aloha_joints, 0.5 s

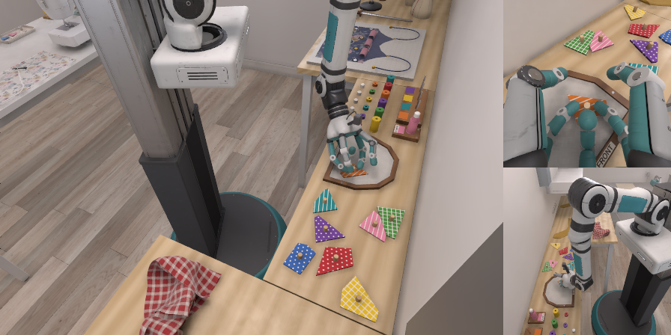R joints -11 64 118 77 -51 147, 483 -113 33, 29 -72 -63, -74 25 -63, 51, tips 0 -59 146, 57 -18 147, 12 16 147, 13 -17 93, -20 -6 147. Torso joints 861. Base. Camera 298 -751 714, -12 67 -73, 99 10 -8
[-0.190, 1.117, 2.067, 1.350, -0.898, 2.561, 0.32, 0.000, -0.059, 0.146, 0.057, -0.018, 0.147, 0.012, 0.016, 0.147, 0.013, -0.017, 0.093, -0.020, -0.006, 0.147, 0.861, 0.000, 0.000, 0.000]

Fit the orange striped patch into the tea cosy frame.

[-0.189, 1.122, 2.062, 1.348, -0.897, 2.563, 0.30, 0.000, -0.059, 0.146, 0.056, -0.019, 0.147, 0.009, 0.011, 0.147, 0.013, -0.017, 0.093, -0.014, -0.004, 0.147, 0.861, 0.000, 0.000, 0.000]
